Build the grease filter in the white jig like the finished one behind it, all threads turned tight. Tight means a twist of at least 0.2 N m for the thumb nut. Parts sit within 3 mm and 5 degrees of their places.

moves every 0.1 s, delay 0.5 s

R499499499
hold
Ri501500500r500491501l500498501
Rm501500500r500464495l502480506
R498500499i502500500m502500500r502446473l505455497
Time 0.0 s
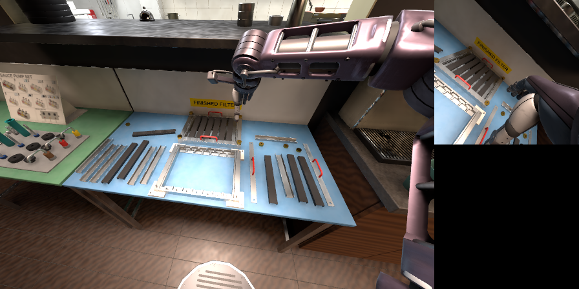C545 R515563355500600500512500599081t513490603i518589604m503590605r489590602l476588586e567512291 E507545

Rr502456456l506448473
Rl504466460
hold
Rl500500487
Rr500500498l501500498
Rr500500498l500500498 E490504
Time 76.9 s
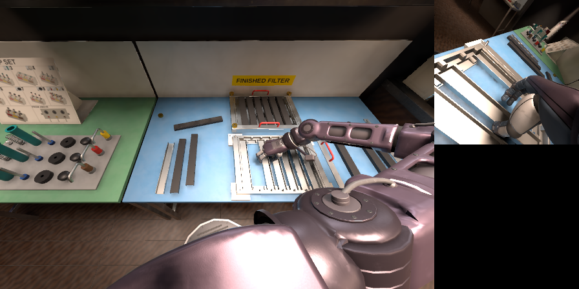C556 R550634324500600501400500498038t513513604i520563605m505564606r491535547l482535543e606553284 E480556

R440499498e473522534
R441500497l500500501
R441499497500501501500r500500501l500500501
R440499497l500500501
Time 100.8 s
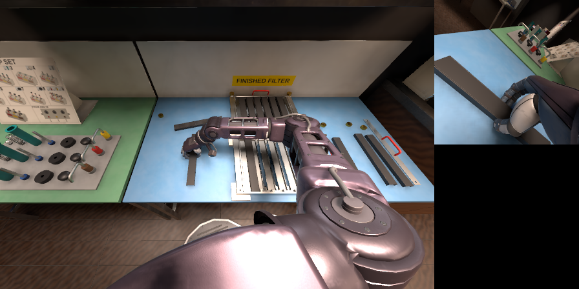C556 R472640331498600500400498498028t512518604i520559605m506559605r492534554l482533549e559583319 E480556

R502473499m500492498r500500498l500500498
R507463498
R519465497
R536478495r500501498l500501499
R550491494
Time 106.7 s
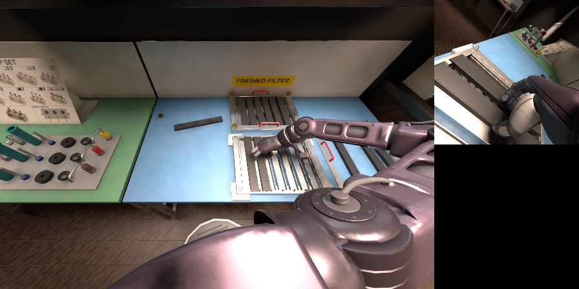C556 R544631326497600501400497501037t512515605i520562605m505566606r492535547l482535543e605554285 E480556

R454499535500525500500l500500501
R454500536500525500500l501500501
R454500536501524500500l501500501
R454500536501524499500l500500501
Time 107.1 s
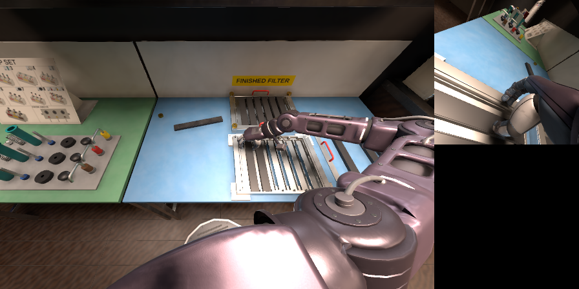C556 R529629338497600500404498529036t512515605i520563605m505564605r492534553l482533547e600561294 E480556

R454499535501524499500l500500502
R454499535500525499500e445515526
R454500535500525500500e441512523
R455500536501524499500e437509519
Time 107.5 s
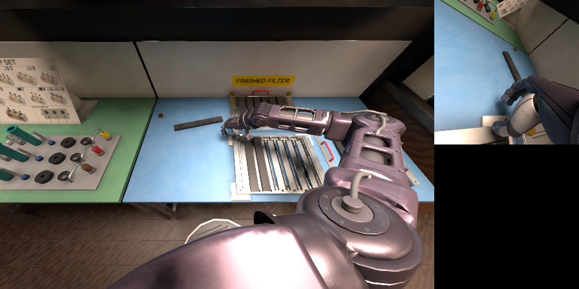C556 R511629352498600500419498559036t512515605i520563605m505564605r492534555l482533548e587570307 E480556

R460504531501521499500e440507513
R469510523501517499500
R481511513501511500500
R492507505
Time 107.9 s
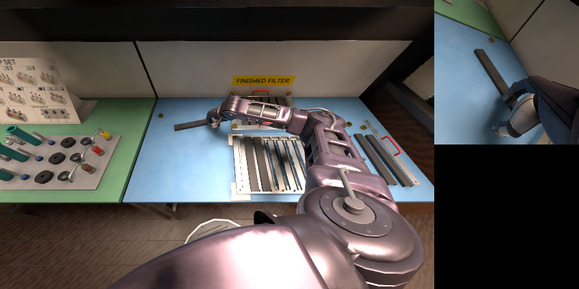C556 R492629367498600501443499582036t512515605i520563605m505564605r492534555l482533550e567578318 E480556

hold
hold
R499500499500500499500
R499500499
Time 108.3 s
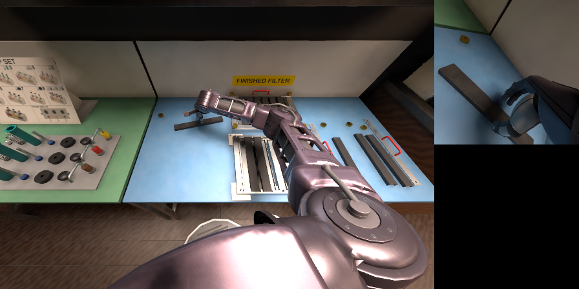C556 R477630380499600501469499595036t512515605i520563605m505564605r492534555l482533550e544580324 E480556

hold
hold
hold
R501499499
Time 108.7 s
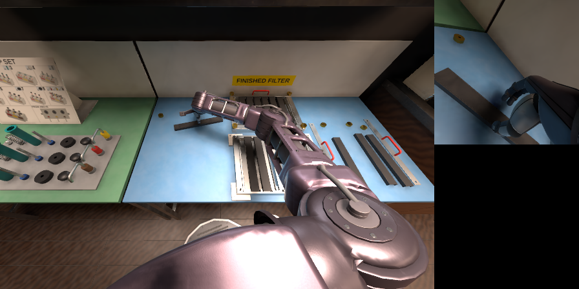C556 R475632381499600502474498596036t512515605i520563605m505564605r492534555l482533550e540581324 E480556

hold
hold
hold
R500508498t501498500i500502500m500502500
R500515498501501500500
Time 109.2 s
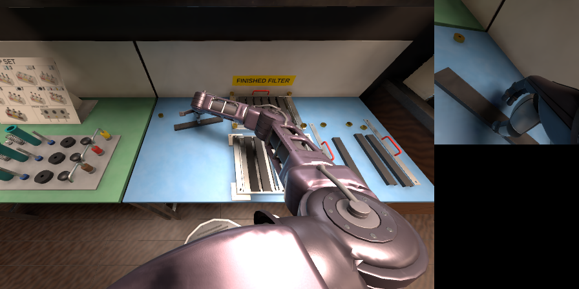C556 R474632382499600501474499596036t512515605i520563605m505564605r492534555l482533550e539581324 E480556

R500518499
R500516499
R500510499
hold
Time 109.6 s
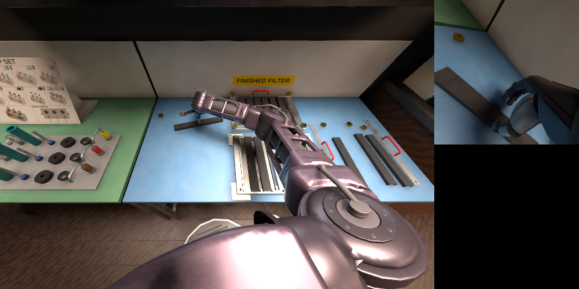C556 R475632382499600501474499596036t512515605i520563605m505564605r492534555l482533550e540581324 E480556

hold
Rt500506500i500495500m500495500
hold
Ri500495500
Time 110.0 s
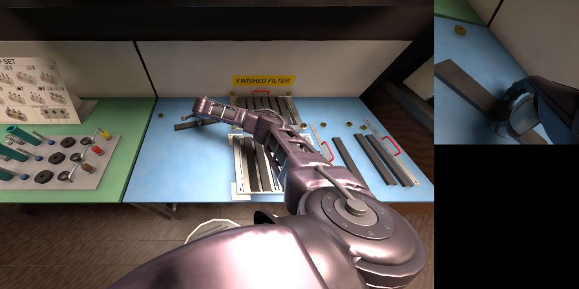C556 R475639381499600502475498597040t513513605i520565605m505566605r492534555l482533550e539585322 E480556

Rt500505500i500495500m500495500
Ri500499500
Rt500502500i500499500m500499500
Rt500508498i500497499m500498499r500500499l500500499
Rt501514496i499493498m500495498r500500497l500500498
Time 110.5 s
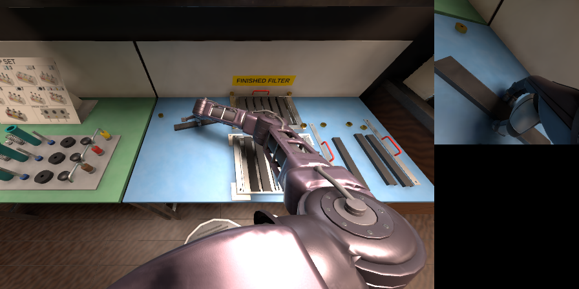C556 R475640381499600502474498597033t513516605i520562605m505562605r492534555l482533550e538585322 E480556

Rt501515496i499492498m500494498l501500498
Rt501515496i499491498m500492497l501500498
Rm500492498r500500498l501500498
Rr500500498
R500497499m500493498r500500498l500500498
R500489499
R500479498500499500500r499500498l500500498
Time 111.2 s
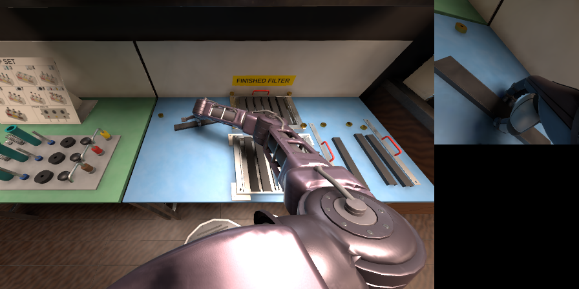C556 R475640381499600502474498597028t513520604i520560605m505560605r492534553l482533548e538585322 E480556

R503467495500498500500
R510461491500495500500
R525470482500488500500r500501498l500501499e543485499
R538486473500482500500e558488491
R546496467500479500500e564490484
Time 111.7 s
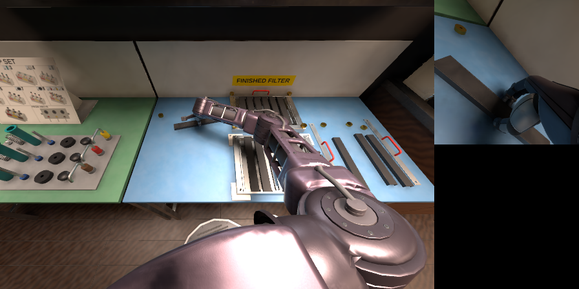C556 R475637381499600502474498597027t513520604i520559605m505560605r492534550l482533546e539584322 E480556

R548499465499478500500e562488479
R548500465499478500500r500501499l500501499
R547500465499478500500
R547500464500478500500
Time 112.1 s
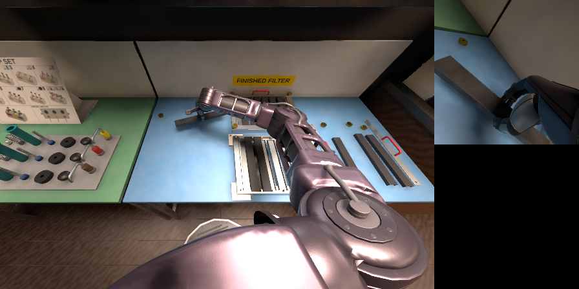C556 R482625377499600503464497593027t513520604i520559605m505560605r492534548l482534544e549579323 E480556

R547499465500478500500
R547500465499478500500
R547500466499478500500
R548500466499477500500
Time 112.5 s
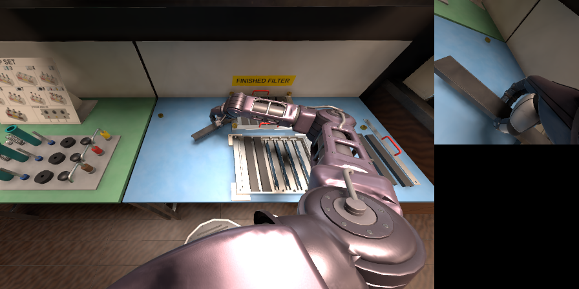C556 R501625363498600502438497578027t513520604i520559605m505560605r492535547l482534543e573575316 E480556

R547500466500477500500
R548500466500478500500
R548500466500478500500
R547500467499478500500
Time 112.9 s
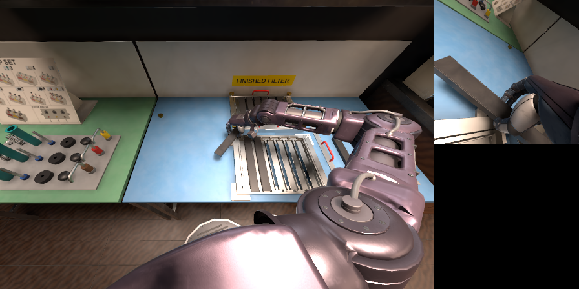C556 R520625350498600502417497555027t513520604i520559605m505560605r492535547l482535543e592566303 E480556

R544502468499479500500
R533511476500484500500
R522520485500490500500
R510517493499495499500
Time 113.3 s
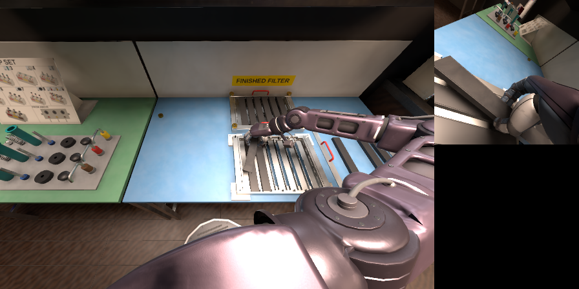C556 R540625336498600501404497527027t513520604i520559605m505560605r492535547l482535543e603556289 E480556

R503507497
hold
hold
hold
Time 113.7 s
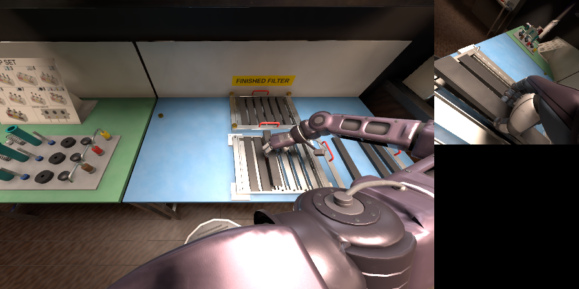C556 R555628326497600501400497502027t513520604i520559605m505560605r492535547l482535543e608549280 E480556

hold
Rt502515496r500501500
R498500501
hold
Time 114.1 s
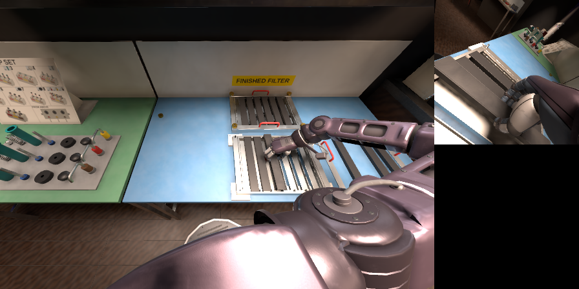C556 R557631324498600500400498499027t513520604i520559605m505560605r492535547l482535543e608550280 E480556

R498499500
hold
hold
hold
R499502500500500501500
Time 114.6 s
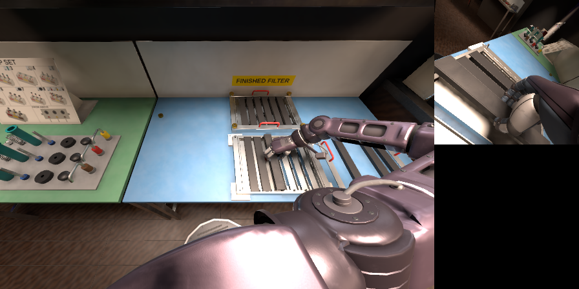C556 R557631325498600500400498499027t513520604i520559605m505559605r492536547l482535543e607550281 E480556

R500504500501499501500
R500507500
R499508500
R499509500
R499508500
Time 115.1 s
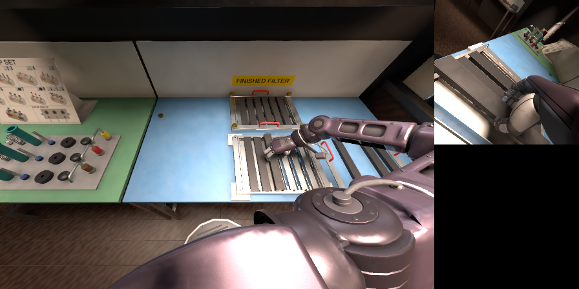C556 R557631324498600500400498499027t514520604i520559605m505559605r492536547l482535543e607550281 E480556

R499505500
hold
hold
Rt501508499i500496500m500496499
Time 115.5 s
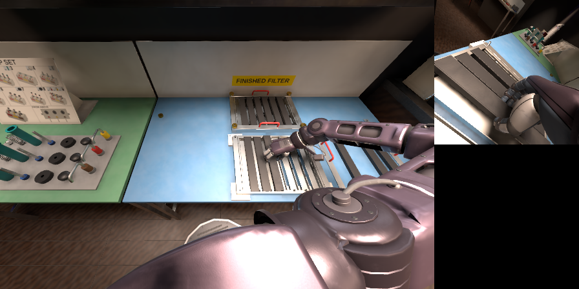C556 R557634325497600501400497498027t514520604i520559605m505559605r492536547l482535543e607551282 E480556

Rt501500500i500500501m500499500
Rt500498500i500502500m500502500
Rt500497500i500503500m500504500
Ri500503499
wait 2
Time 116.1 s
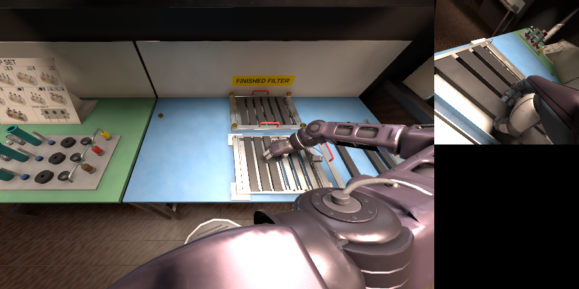C556 R557636325497600501400497498028t514519604i520559605m505559605r492536547l482535543e607552283 E480556

hold
Rm500503500
hold
R499497500m500503501
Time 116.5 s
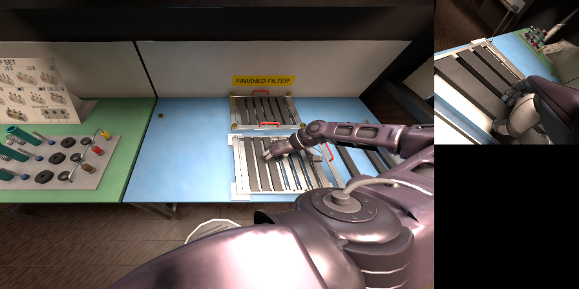C556 R557636325497600501400497498034t514516605i520563605m505561605r492536547l482535543e607552283 E480556

R499493499m500503501
R499488500
R499484500t499500500m500499500r500498502l500500502
R499486500m500499500r500497503l500499503
R499492499r500499504l501498505
Rr500500503
Rr500500502l500500503
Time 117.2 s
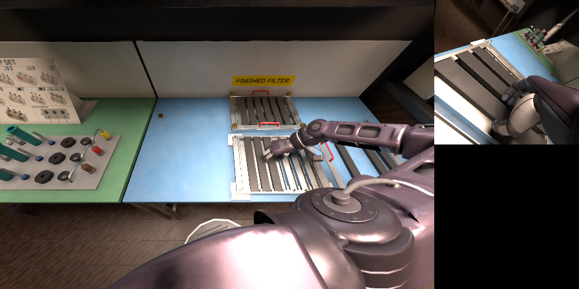C556 R557634325497600501400497498036t514516605i520563605m506564605r492536547l482535543e607551282 E480556

Rr500500502l500500501
R499500500l500500502
Rr500500502 B498497500
B495491500
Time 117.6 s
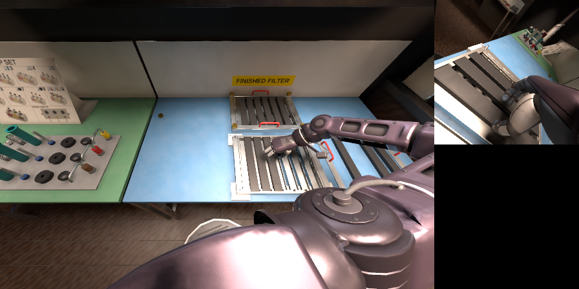C556 R557630325497600501400497498035t513515605i520563605m505564605r492534551l482533547e608549280 E480556

Rr500500502 B491484500
B488478500
B485472500
B481466500
B478460500
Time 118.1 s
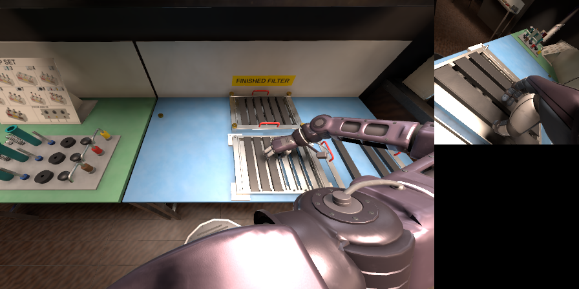C556 R557630325497600501400497498035t513515605i520563605m505564605r492534553l482533549e608549280 E480556

B476455500
B474452500
B472448500
B470445500
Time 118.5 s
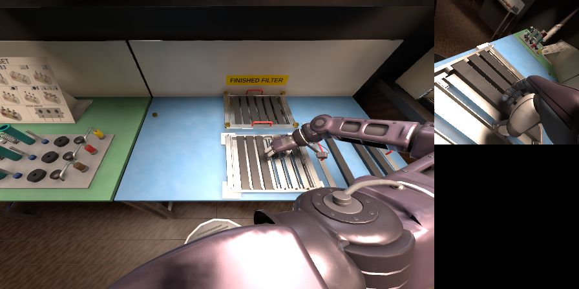C556 R557630325497600501400497498035t513515605i520563605m505564605r492534555l482533550e608549280 E480556

B468442500
B467440500
B467440500
B466440500
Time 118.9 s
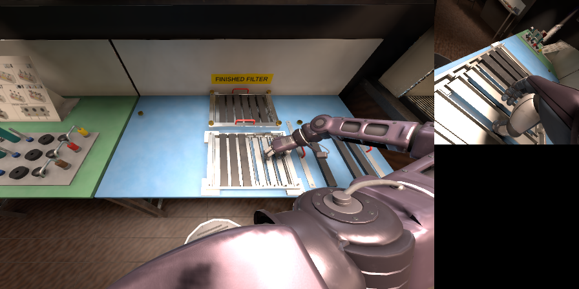C556 R557630325497600501400497498035t513515605i520563605m505564605r492534555l482533550e608549280 E480556

B467440500
B467439500
B468441500
B470445500
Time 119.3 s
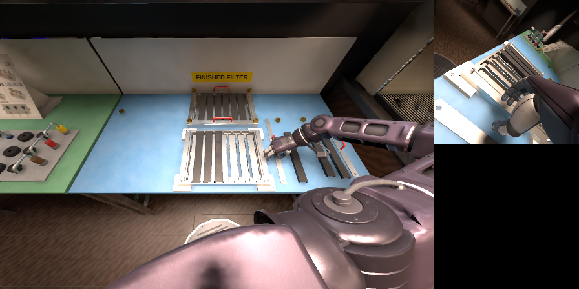C556 R557630325497600501400497498035t513515605i520563605m505564605r492534555l482533550e608549280 E480556

B471447500
B473451500
B475455500
B478460500
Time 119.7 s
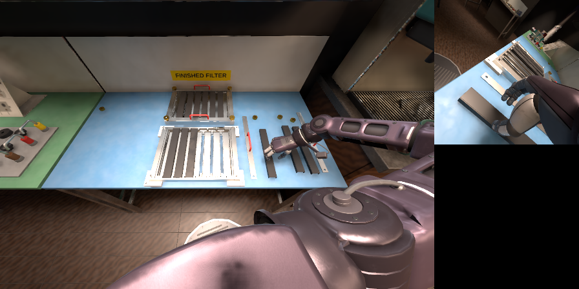C556 R557630325497600501400497498035t513515605i520563605m505564605r492534555l482533550e608549280 E480556

B481465500
B484471500
B487477501
B491483500
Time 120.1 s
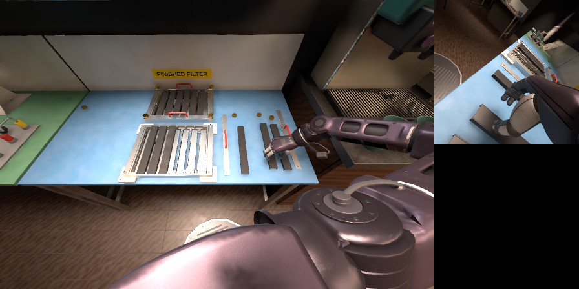C556 R557630325497600501400497498035t513515605i520563605m505564605r492534555l482533550e607549280 E480556

B494489500
hold
hold
hold
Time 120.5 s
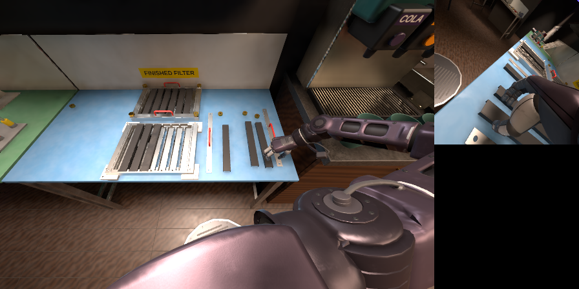C556 R556630325497600501400497498035t513515605i520563605m505564605r492534555l482533550e607549280 E480556

hold
hold
hold
hold
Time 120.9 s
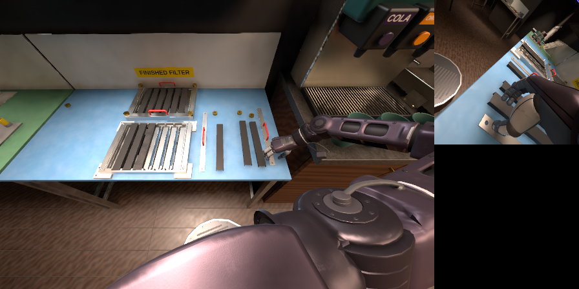C556 R556630325497600501400497498035t513515605i520563605m505564605r492534555l482533550e607549280 E480556

hold
R495501511t500498500i500502500m500502500
R490502524500499499500
R486503535
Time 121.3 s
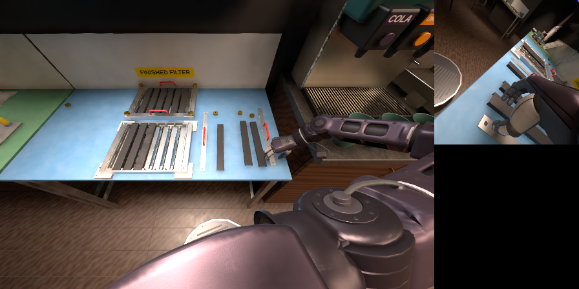C556 R557630325497600501400497498035t513515605i520563605m505564605r492534555l482533550e608549280 E480556

R483503541500499498500
R483503542t500499500
R484503539500500498500
R487502531500500498500
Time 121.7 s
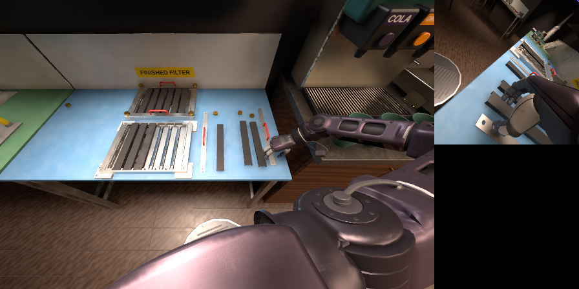C556 R556630328497600501400497498037t513515605i520564605m505564605r492534555l482533550e607550282 E480556

R490501523
R494500512
hold
hold
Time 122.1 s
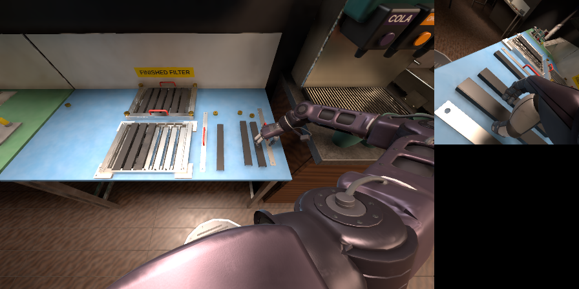C556 R550632344499600500400499497039t513513605i520565605m506565605r492534555l482533550e601560292 E480556

hold
hold
hold
R500500499
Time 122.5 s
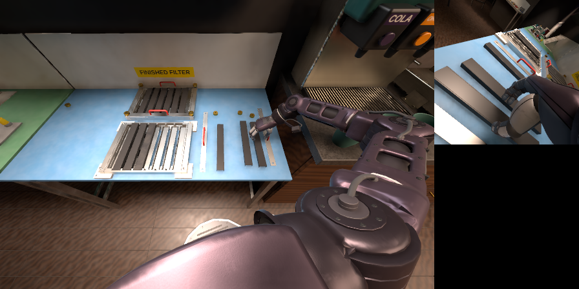C556 R547633352500600500400500497040t513513605i520565605m506565605r492534555l482533550e595565299 E480556

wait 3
R499507500500499500500
R498515500
R498518500
R499515499
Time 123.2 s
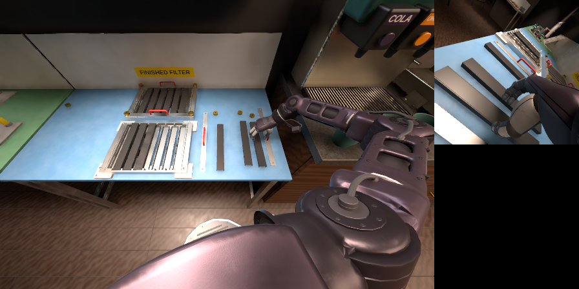C556 R547633351500600500400500497040t513513605i520565605m506565605r492534555l482533550e596565299 E480556

R499509499
hold
hold
hold
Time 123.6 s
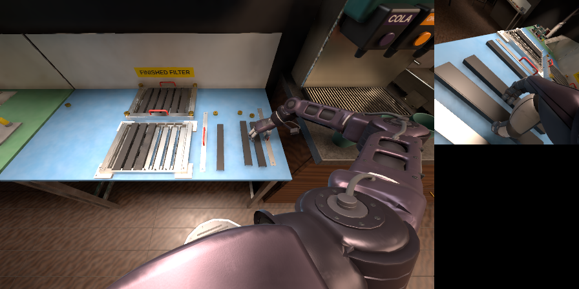C556 R547637352500600500400500496040t513513605i520565605m506565605r492534555l482533550e595566300 E480556

Rt500505500i500496500m500495500
hold
Rt500505500i500496500m500495500
Rt500505500i500496500m500495500
Ri500496500m500495500
Rt500499500i500498501m499500500
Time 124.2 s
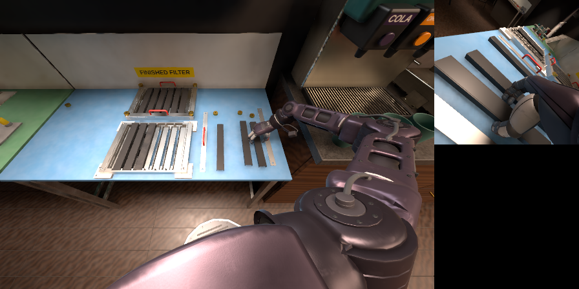C556 R547640352500600500400500496040t513513605i520565605m505565605r492534555l482533550e594568301 E480556

Rt500506499i500499500m500498499
Rt501512497i499497499m500495498r500500498l500500498
Rt501517495i499494498m500493497
Rt501515496r500500498l501500498
Rt501515496i499492498m499491497r500500498l501501498
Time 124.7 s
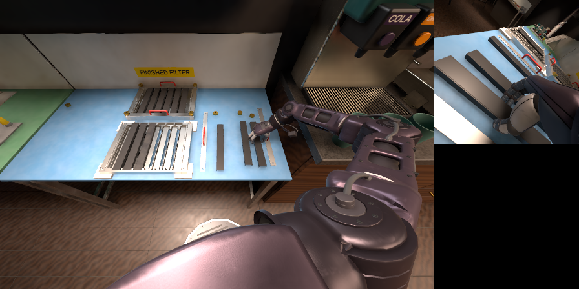C556 R547640352500600500400500496029t513518605i520560605m506559606r492534555l482533550e594568301 E480556

Rr500500498
Rr500500498l500500498
Rm500492498r500500498l500500498
R500494499
R500485499r500500498l500500498
